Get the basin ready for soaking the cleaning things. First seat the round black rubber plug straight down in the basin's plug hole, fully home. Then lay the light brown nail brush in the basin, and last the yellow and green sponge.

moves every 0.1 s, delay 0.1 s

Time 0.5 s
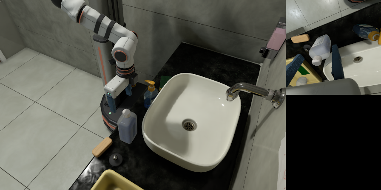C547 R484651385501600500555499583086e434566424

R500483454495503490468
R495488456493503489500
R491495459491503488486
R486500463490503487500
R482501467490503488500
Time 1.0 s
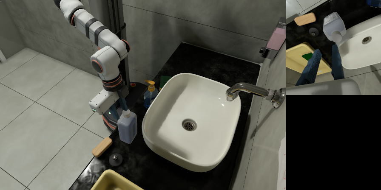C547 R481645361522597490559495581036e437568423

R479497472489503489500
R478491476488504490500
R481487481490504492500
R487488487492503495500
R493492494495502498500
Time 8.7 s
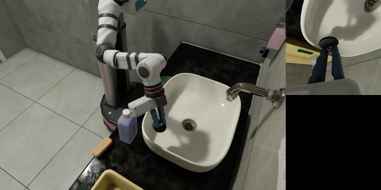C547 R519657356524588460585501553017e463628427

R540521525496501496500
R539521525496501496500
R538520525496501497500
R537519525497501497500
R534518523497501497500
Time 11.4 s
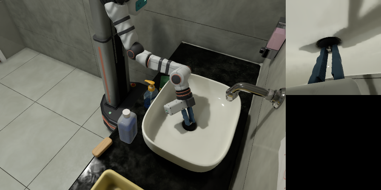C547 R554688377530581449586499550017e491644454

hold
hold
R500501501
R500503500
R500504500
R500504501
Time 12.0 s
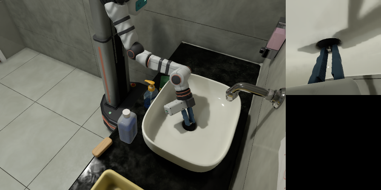C547 R554688377530581449586499550017e491644454

R500505501
R500507501
R500509501501501501500
R500500501501500501500
hold
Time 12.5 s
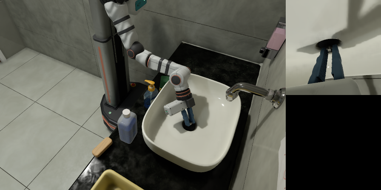C547 R554689377530580448587499550017e492644454

hold
hold
hold
hold
R500501501501500500516
hold
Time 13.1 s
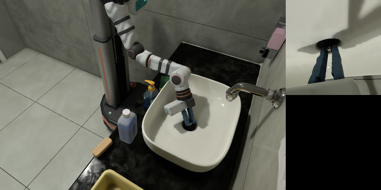C547 R554689377530581449586499550017e491644454

hold
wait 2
R499499501
hold
hold
R500490505
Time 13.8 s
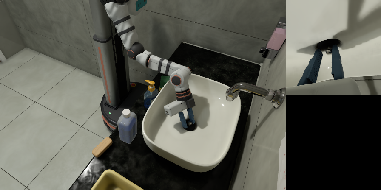C547 R554689377530581450586499550032e491644453

R499481508
R496475506500498502500
R492472500500495504500
R483472489500489507500
R473473479500482510500
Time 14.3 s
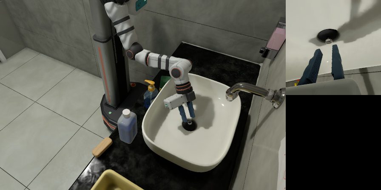C547 R553679379530582451585501553033e490644453

R466475475500479512500
R463478475500478512505
R462480476500478512500
R460481476500479512510
R458483476500479512500
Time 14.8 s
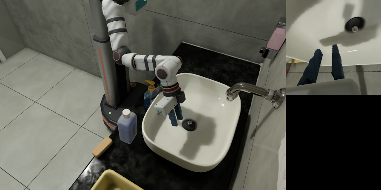C547 R534666366528588463556517581033e475637435

R457484477500478512515
R456485478499478511500
R455488479499478510506
R454493481499478510500
R453497483499477510503
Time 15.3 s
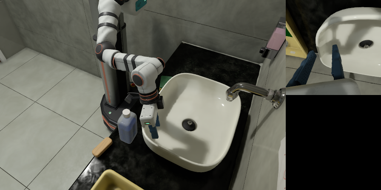C547 R510659353522594474512524596052e461622423

R453504487500477510500
R453512491500477510500
R453518498501477510500
R453521505502477510500
R454523512504478509500
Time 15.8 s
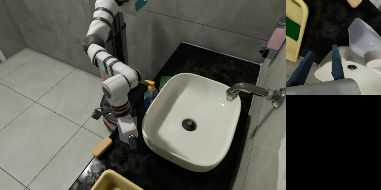C547 R483663347513598483464521591055e451613420

R456523516505479508500
R458521520506479507500
R461518521506481506500
R469513518505486505500
R478508514503490504500
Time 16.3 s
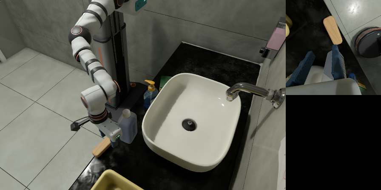C547 R459676355503600496428505569055e439603421

R489503508502495502500
hold
hold
R500499503
hold
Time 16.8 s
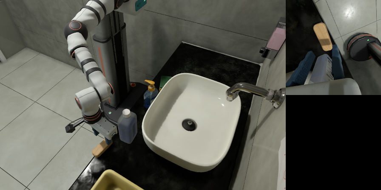C547 R453679358500600500422500562055e438599421

hold
hold
hold
R499508501
R499518500
R501523501
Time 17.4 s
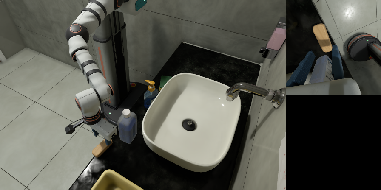C547 R453681358500600500422500563055e438603422

R502523501
R502521501
R502517501
R503512499499501501500
R505508499
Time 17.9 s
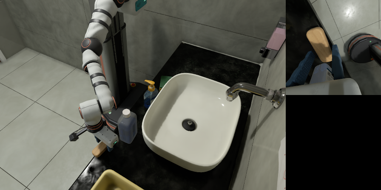C547 R454692357500600500422500563055e448619424

R504504501
hold
R500499502
R500499502500499500466
hold
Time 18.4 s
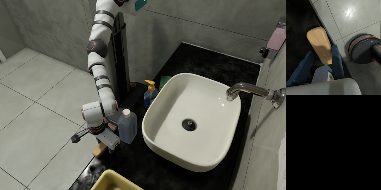C547 R455694356499600500422500563055e454620423

hold
hold
hold
hold
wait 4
R501498503
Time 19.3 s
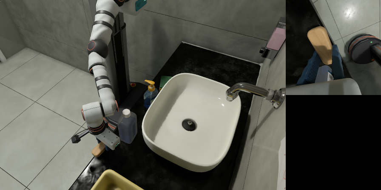C547 R455694356500600500422500562035e454620423

R501498504
hold
hold
hold
R500489500499501500500
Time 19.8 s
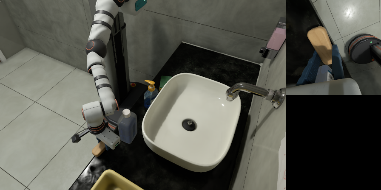C547 R455694357499600500422500563035e452621423

R501478498498501500500
R508469493495499501500
R518463488493498502500
R526461483491497503500
R531461480489497502500
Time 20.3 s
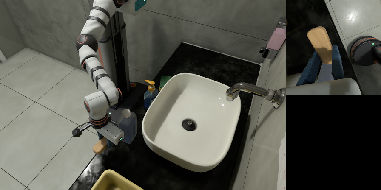C547 R460680351497600491421503561035e445614423

R534461483490497501500
R535461488493496500500
R539464496497495499500
R544470505500494499500
R547478514502494500500
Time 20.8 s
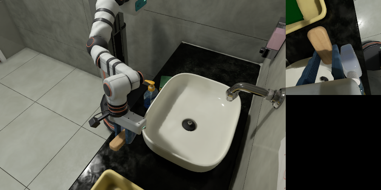C547 R480659344498598478417510554035e455615420

R548486521503494500500
R548495526504494500500
R546504529505494501500
R543513529505494501500
R540521528506494500500
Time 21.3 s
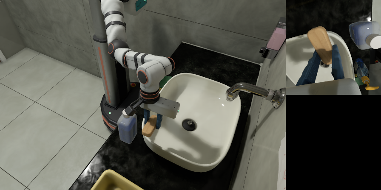C547 R507656356499599485411506545035e475620422

R534531525507495500500
R529539521506495500500
R523539517505496499500
R516536514504497499500
R511528510502498499500
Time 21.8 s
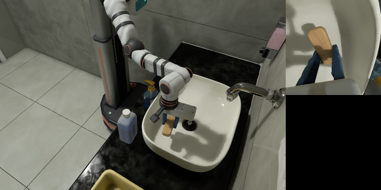C547 R523675368499600497407500537035e491624429

R507520507501498499500
R503510505
hold
R499499501500500500500
hold
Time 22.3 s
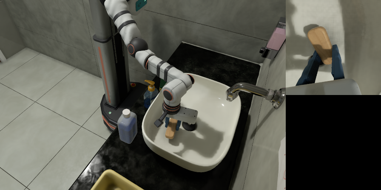C547 R526683370500600499406500534035e495624431

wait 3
R499499501
hold
R499499501
hold
hold
R499500501
R499502501
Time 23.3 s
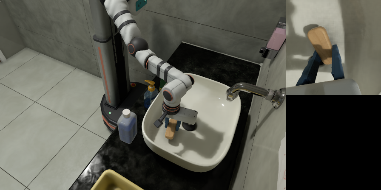C547 R526683370500600499406500535035e495623431

R500503502
R500503502
R500503502
R500503502
R499503502
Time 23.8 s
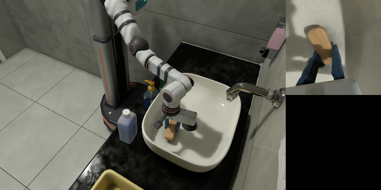C547 R526685370500600499406500535035e496623431

R499503502
R499504502501500500500
hold
R500500501500500500500
R499500501
